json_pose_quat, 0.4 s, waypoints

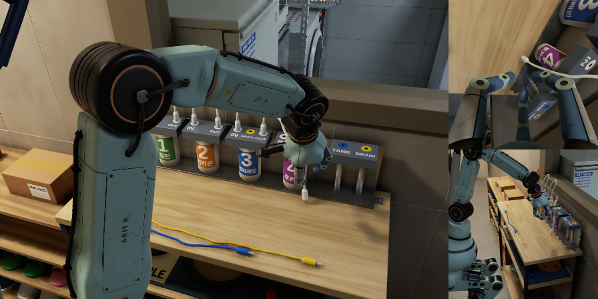R 459 -204 146, 39 -2 -92, 92 -5 39, 33, tips 0 -24 147, 21 12 147, -21 12 147. Base. Camera -277 -303 718, 76 31 -57, 34 -94 -5
{"arm": {"position": [0.459, -0.204, 0.146], "rotation": [0.142, 0.713, 0.673, 0.137], "gripper": 0.033, "thumb": [0.000, -0.024, 0.147], "index": [0.021, 0.012, 0.147], "middle": [-0.021, 0.012, 0.147]}, "base": [0.000, 0.000, 0.000]}

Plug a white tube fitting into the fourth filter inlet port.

{"arm": {"position": [0.464, -0.245, 0.106], "rotation": [0.155, 0.690, 0.690, 0.152], "middle": [-0.021, 0.013, 0.147]}}
